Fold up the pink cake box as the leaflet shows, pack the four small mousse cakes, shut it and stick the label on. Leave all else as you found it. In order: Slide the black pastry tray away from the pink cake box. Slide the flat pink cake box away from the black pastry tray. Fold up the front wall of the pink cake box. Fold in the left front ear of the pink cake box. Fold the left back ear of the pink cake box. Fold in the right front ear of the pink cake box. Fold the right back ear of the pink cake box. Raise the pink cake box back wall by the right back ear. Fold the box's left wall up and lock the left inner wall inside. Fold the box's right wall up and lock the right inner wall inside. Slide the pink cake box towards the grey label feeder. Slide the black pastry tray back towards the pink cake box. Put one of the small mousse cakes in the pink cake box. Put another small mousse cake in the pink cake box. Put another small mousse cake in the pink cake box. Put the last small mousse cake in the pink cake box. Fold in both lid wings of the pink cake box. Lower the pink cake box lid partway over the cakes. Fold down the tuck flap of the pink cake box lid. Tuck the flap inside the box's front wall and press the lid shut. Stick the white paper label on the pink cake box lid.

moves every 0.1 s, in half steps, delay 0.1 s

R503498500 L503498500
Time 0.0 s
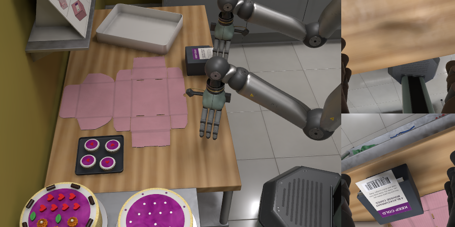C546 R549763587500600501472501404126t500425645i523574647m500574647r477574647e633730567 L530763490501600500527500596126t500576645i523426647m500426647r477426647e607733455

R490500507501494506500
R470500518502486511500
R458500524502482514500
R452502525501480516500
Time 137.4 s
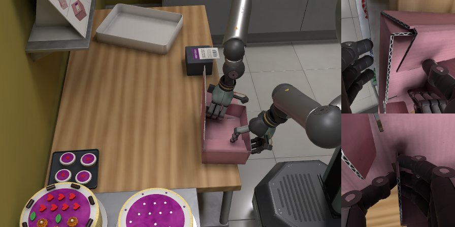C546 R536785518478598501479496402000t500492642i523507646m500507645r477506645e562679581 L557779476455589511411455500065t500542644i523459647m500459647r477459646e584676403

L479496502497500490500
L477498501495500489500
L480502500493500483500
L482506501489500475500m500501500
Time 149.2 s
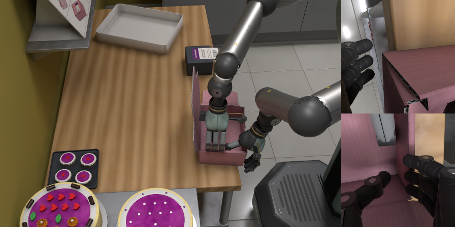C546 R530772470499599483491483402017t500481645i523515646m500516646r477516646e568677540 L552794467461591489408462513067t500543645i523459647m500459647r477460646e576681415

R502512504i500510504r500507503 Lt500493500
R503500502
R503492500
Lt500494501
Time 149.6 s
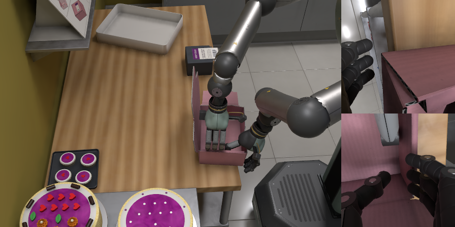C546 R530771471499599485491485401021t500481645i523519648m500520648r477520648e568676541 L551794467461591489408462514066t500542645i523459647m500459647r477460646e576681415

R504502495m500504501r500502501
R504510495i500505500m500503500r500501500
R502514497i500504500m500502500
R504514498r500501500
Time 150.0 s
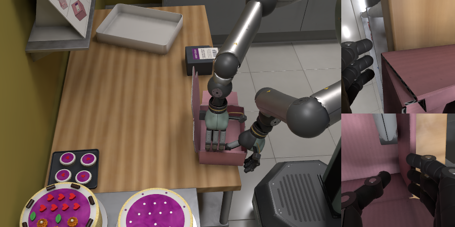C546 R530771471499599486491486401021t500481645i523519648m500519648r477520648e569676539 L551793467461591489408462514066t500542645i523459647m500459647r477460646e576681415

Ri500504501r500501500
Rm500502500r500501500
Ri500504501r500501500
Ri500504501r500501500
R503508500i500504502r500501500
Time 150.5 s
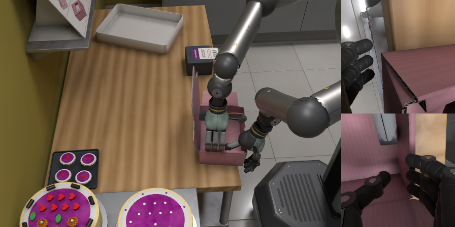C546 R530771470499599486491486401020t500481645i523518646m500518647r477518647e569676539 L551793467461591489408462514066t500543645i523459647m500459647r477460646e576681415

R503506500m500502501r500500501 L503510502
Ri500503502
hold
R504506501m500502501 Lt500495500
Rr500501500
hold
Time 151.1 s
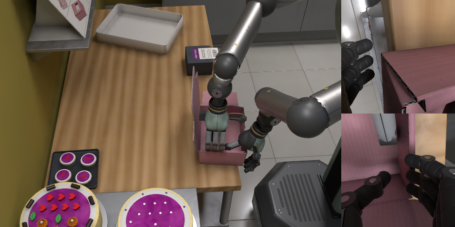C546 R530771470499599486491486401019t500481645i523518647m500518647r477517647e569676539 L551793467461591489408462514066t500542645i523459647m500459647r477460646e576681415

Rm500501501
R503510500r500500499
R503514500
R504518501
R503522502
R503526502 Lt500495500
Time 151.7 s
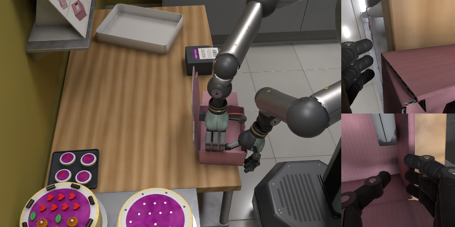C546 R530772470499599486491486402018t500481645i523516646m500516646r477517646e569677539 L551793467461591489408462514066t500542645i523459647m500459647r477460646e576681415

R503530502r500501501
R503534502i500506503m500504502
R503540502i500507503
R504544505m500505503
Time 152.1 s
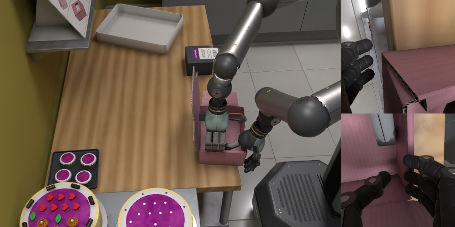C546 R530772470499599484491484402017t500481645i523515645m500515645r477516645e569677539 L551794467461591489408462513066t500543645i523459647m500459647r477460646e576681415

R504546505i500508504m500506503r500503502
R504548505i500509505m500507504r500504503 Lt500495499
Ri500510505m500508504
Rr500505503
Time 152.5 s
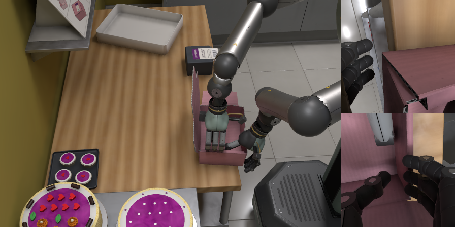C546 R530772470499598483491483402016t500481645i523515645m500514645r477515645e569678540 L551794467461591488408462513066t500543645i523459647m500459647r477460646e576681415

R497502498500500500500i500512505m500510504r500506503 L496502499500500500500t500494500
Rr500507504
Ri500510504m500508503r500504502 L500502500
Ri500509503r500501500
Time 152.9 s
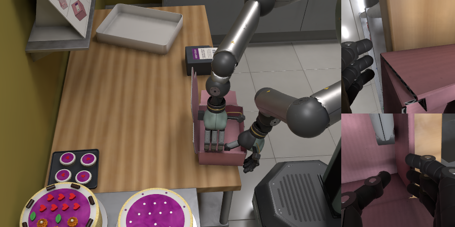C546 R529771470499598481491481402020t500481645i523518647m500519647r477519647e568678542 L550793467460591488409461513064t500541644i523459647m500459647r477460646e576681415

R506508499 Lt500497501
Ri500506501m500503500r500498498
R509506504507502500500i500505501r500498499
R514502508512502501500i500504501m500501500
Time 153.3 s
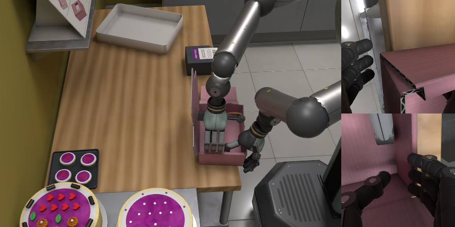C546 R529771469499598482491482402023t500481645i523521648m500521649r477519647e568677541 L551793466460591488409461513065t500542645i523459647m500459647r477460646e576681415

R515504503509502501500i500504501m500501500 Lt500497500
R513510499504500501500i500504501m500500499
R508514499i500504501 Lt500498500
R507516500i500504501m500499500
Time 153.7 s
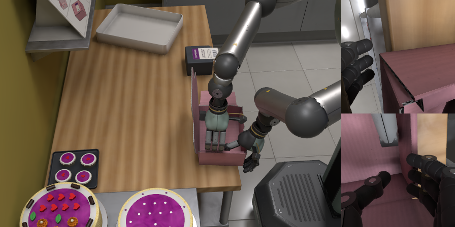C546 R530771470498599487490487401022t500481645i523519647m500520647r477518647e569677539 L551793466460591488409462513064t500541645i523459647m500459647r477460646e576681415

R507518500 Lt500499500
hold
Ri500505502
hold
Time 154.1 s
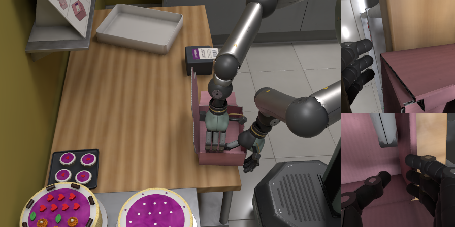C546 R530772470498599486490486401019t500481645i523518646m500518646r477518647e569677539 L551793466460591488409462513065t500542645i523459647m500459647r477460646e576681415

hold
Ri500506503
Rt500496500i500510503m500506501r500503500 L502508501t500499500
Rt500493500i500515503m500511501r500507500 L502512501
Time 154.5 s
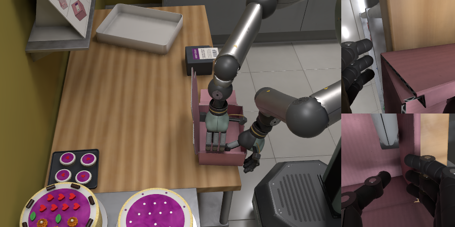C546 R531773470499599487490487401019t500481645i523517646m500517646r477518647e569677539 L551793466460591488409462513065t500542645i523459647m500459647r477460646e576681415

R504502498t500490500i500520502m500516500r500510500 L503514500t500499501
R505488496i500521502m500516500r500510500 L502514501
R503480490499500502500i500520501m500514500r500506500
R495484486494498501500i500518501r500502500
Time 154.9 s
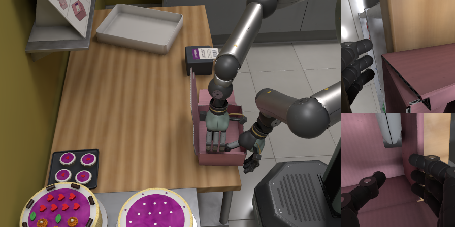C546 R531772471499599487490487401036t500473645i523524647m500527646r477526647e569677539 L551794466459590489409460513067t500544645i523459647m500459647r477460646e576681415

R491490486490496500500i500500499m500499500
R486494485486496502500i500491499m500494500r500499500
R486500485486496502500i500489499m500493500 Lt500496501
R489508487487496501500
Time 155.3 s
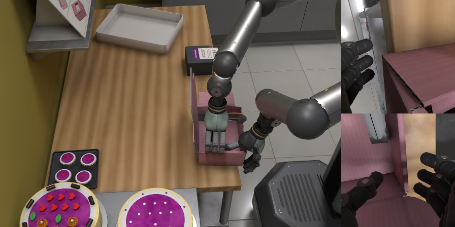C546 R529769467498598480492480402044t500471645i523535647m500532646r477528647e568676540 L551794466459590489409460513067t500544645i523459647m500459647r477460646e576682415

R493524490490498500500
R495542496
R499552502
R500552503 Lt500496500
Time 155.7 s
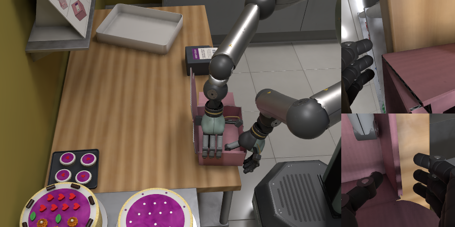C546 R527775464498597474494474404040t500471645i523528647m500528646r477528647e569681541 L551794466459590489409460513067t500543645i523459647m500459647r477460646e576682415

R501550506
R502548504
R500536503
R500516503 Lt500496501
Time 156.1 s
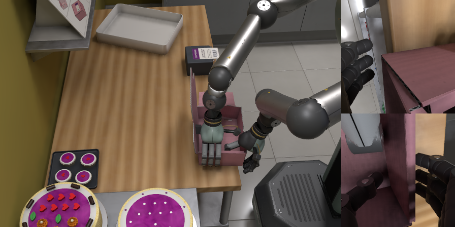C546 R527786465498597474494474404040t500471645i523528647m500528646r477528647e571688538 L551794466459590489409460513066t500543645i523459647m500459647r477460646e576682415

hold
Lt500495501
hold
Rt500502501i500497500m500497500r500496500
Rt500504501i500495500m500495500r500495500
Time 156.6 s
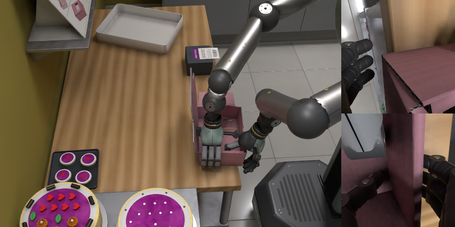C546 R527788465498597474494474404039t500472644i523528647m500528646r477528647e572689536 L551794466459590489409460513067t500543645i523459647m500459647r477460646e576682415

Ri500495500r500495500
Rt500505500i500495500m500495500r500495500
Rt500505500i500495500m500496500r500495500
Rt500505500i500495500m500496500r500495500
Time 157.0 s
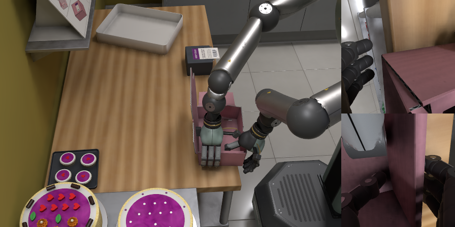C546 R527788465498597474494474404030t500476645i523523647m500523646r477522647e572689536 L551794466459590489409460513066t500543645i523459647m500459647r477460646e576682415

Rt500505500i500495500m500496500r500495500
Rt500505500i500495500m500496500r500495500
Rt500505500i500495500m500496500r500495500 Lt500494500
Rt500505500i500495500m500496500r500495500
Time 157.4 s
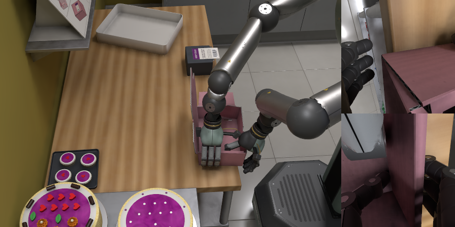C546 R527788465498597474494474404020t500481645i523517647m500518646r477516647e572689537 L551794466459590489409460513066t500543645i523459647m500459647r477460646e576682415

Rt500499500i500495500m500496500r500495500
Rt500499500i500495500m500496500r500499500
Ri500499500m500496500r500500499 L504512501
Ri500501500m500495500
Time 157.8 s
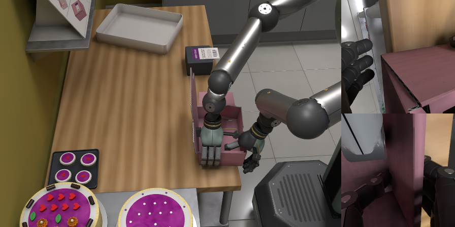C546 R527788465498596474494474404014t500482645i523513647m500514646r477513647e572689537 L550794466458590489409460513066t500543645i523459647m500459647r477460646e576682415

R502500504t500504499i500497499m500499500r500496499
Rt500513495i500491497m500495498r500492498
Rt500520491i500488495m500491495r500488496
Rt500520491i500487495m500488495r500487495
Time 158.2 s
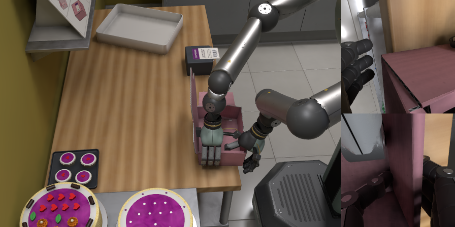C546 R527788464498596474494474404007t500487643i523511647m500512646r477512647e572689537 L551794466458590489409460513066t500543645i523459647m500459647r477460646e576682415

Ri500487495m500488495r500487495 Lt500495501
Rt500515493r500487495
hold
hold
Ri500487494
hold
Lt500494500
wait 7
Rt500514493m500488495
hold
hold
L504502501500498490500
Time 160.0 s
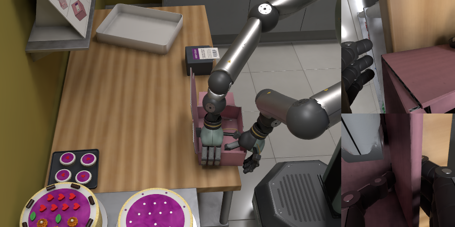C546 R527788464498596474494474404004t500489643i523510646m500511646r477511646e572689537 L551794466458590489409460513066t500543645i523459647m500459647r477460646e576682415

L506496502499496487500
L505494496
L506496492499498494500
L504502491
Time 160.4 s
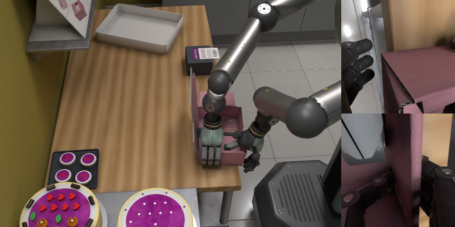C546 R527788464498596474494474404004t500489643i523510646m500510646r477510646e572689537 L551793466462592488408464511065t500542645i523459647m500459647r477460646e576680415

L504508495
L502514497t500497500
L502518497t500497500
L502518497t500498500
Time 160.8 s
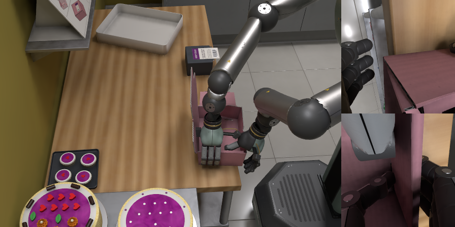C546 R527788465498596474494474404004t500489643i523510646m500510646r477510646e572689537 L551793465463592489407464511064t500541645i523459647m500459647r477460646e577680414

Rt500514494i500486494 L502518497t500498501
hold
hold
Rt500507497i500493497m500494497r500494497 Lt500497501
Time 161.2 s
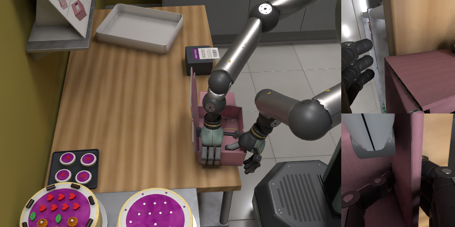C546 R527788465498596474494474404004t500489643i523510646m500510646r477510646e572689537 L551794465461591489408462511066t500542645i523459647m500459647r477460646e577681414

Rt500501500i500501500m500501500r500500501
Rt500499500r500501500
hold
Rt500499500i500500499m500500499r500500499
Rt500499500m500501500r500500499
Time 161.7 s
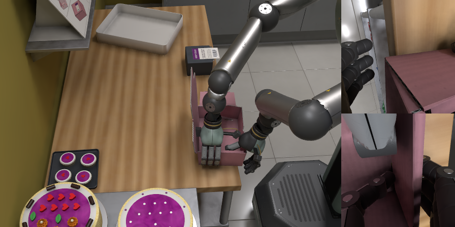C546 R527788465498597474494474404008t500487643i523513647m500513646r477513647e572689537 L551794465461591489408462511066t500543645i523459647m500459647r477460646e577681413

Rt500494500i500505500m500505500r500505500
Rt500488501i500511500m500510500r500511500
Rt500486501i500514500m500512500r500513500 Lt500497502
Ri500510500
Rt500493501
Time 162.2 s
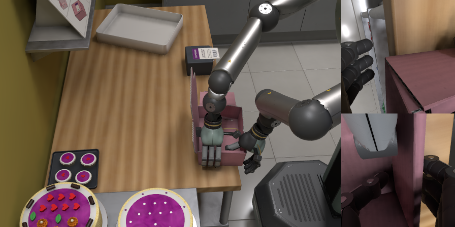C546 R527788465498596474494474404028t500477644i523524647m500523646r477523647e572689537 L551794465461591489408462511066t500543645i523459647m500459647r477460646e577681413

Rt500494501 Lt500497501
Rt500494501
Rt500493501
hold
Rt500494501
Rt500494501
Rt500494502
R500492503t500494502 Lt500498500
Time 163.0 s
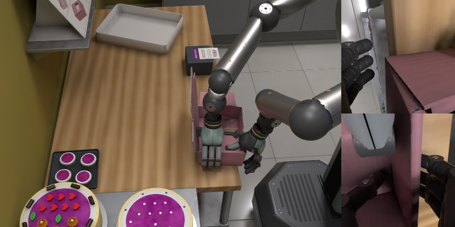C546 R527788465498597474494474404036t500472644i523527647m500526646r477527647e572689536 L551794465461591489408462511066t500543645i523459647m500459647r477460646e577681413

R500474503t500494502
R500458500t500499500
R500452500t500503499
R502454501t500504499e489466509 Lt500498501
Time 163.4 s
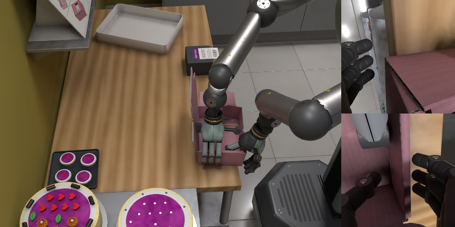C546 R527781465498596474494474404040t500468646i523527647m500526646r477527647e570686539 L551794465461591489408462511066t500543645i523459647m500459647r477460646e577681413

R500454500
R500454500
R501454498
R500464500
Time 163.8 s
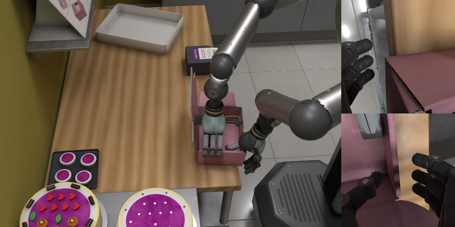C546 R527771464498596474494474404037t500471645i523527647m500526646r477527647e568679541 L551794465461591489408462511066t500543645i523459647m500459647r477460646e577681413

R502482501
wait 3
Lt500497502
hold
R499502502
hold
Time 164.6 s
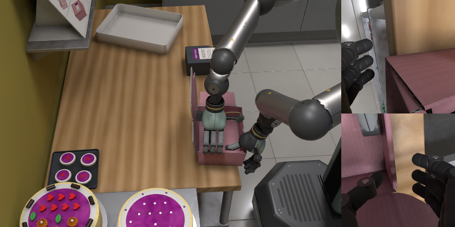C546 R527768464498596474494474404037t500471645i523527647m500526646r477527647e567676542 L551794465461591489408462511066t500543645i523459647m500459647r477460646e577681413

Lt500497501
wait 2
R502500504503500500500t500504500i500496500m500497500r500497500
R505500506t500505500i500495500m500496500r500495500 Lt500497500
R506500509503500500500t500505500i500495500m500496500r500495500
